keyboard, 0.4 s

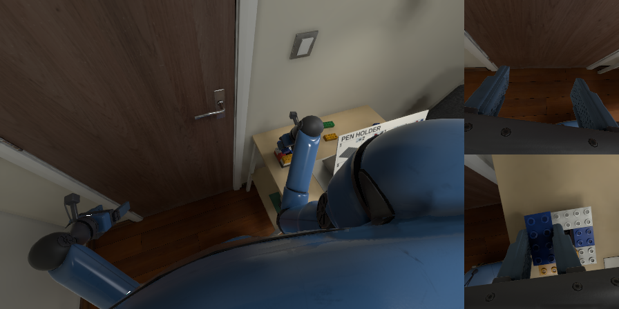R 236 644 467, -10 93 34, 95 -1 32, 30. L -415 613 174, -9 77 64, 99 0 13, 80. Base. Camera 748, 0 84 54, 100 0 0

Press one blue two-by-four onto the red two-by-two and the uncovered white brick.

R> f7 e1 x30
